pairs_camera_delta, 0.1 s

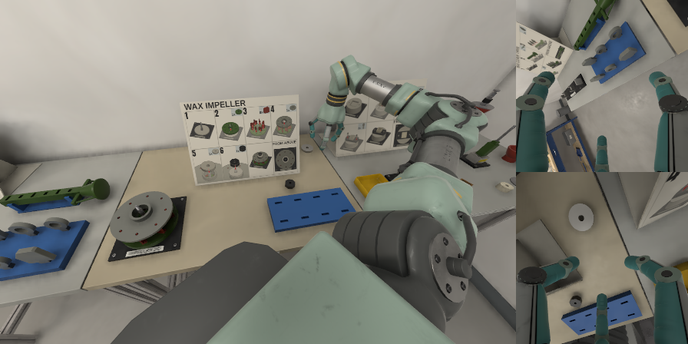R 256 -127 680, 0 70 72, 68 52 -51, 75, tips 0 -46 146, 40 23 146, -39 23 146. L -542 136 213, -53 26 81, 84 25 47, 142, tips 0 82 147, 71 -41 147, -71 -41 147. Base. Head -40 46. Camera 518, 0 -70 -72

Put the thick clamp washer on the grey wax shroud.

R: position x=-15 y=-26 z=+74 rotation rx=+0.3 ry=+0.0 rz=+0.1 grip=+1 thumb thumb_x=+0 thumb_y=+0 thumb_z=+0 index index_x=+0 index_y=+0 index_z=+0 middle middle_x=-1 middle_y=+0 middle_z=+0 | L: position x=+0 y=+0 z=+0 middle middle_x=+0 middle_y=+0 middle_z=+0 | base forward=+0 left=+0 turn_left=+0.0
